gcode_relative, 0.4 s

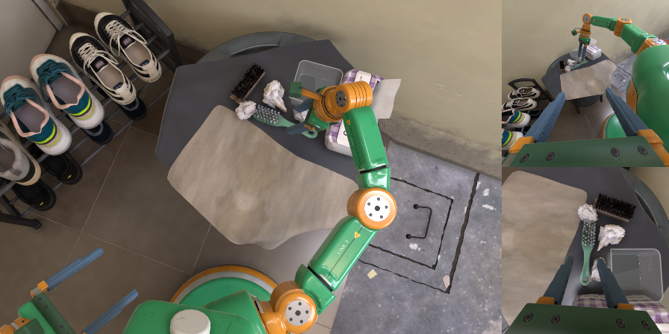R 420 -374 529, 27 27 -93, 69 -72 -1, 46. L 244 69 741, 27 -81 -52, -95 -30 -4, 80. Camera 165 -143 1475, 20 -9 -98, -42 -91 0

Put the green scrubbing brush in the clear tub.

T1 G91 G1 X0.7 Y1.8 Z-1.2 A-0.8 B0.6 C0.1 S36.0
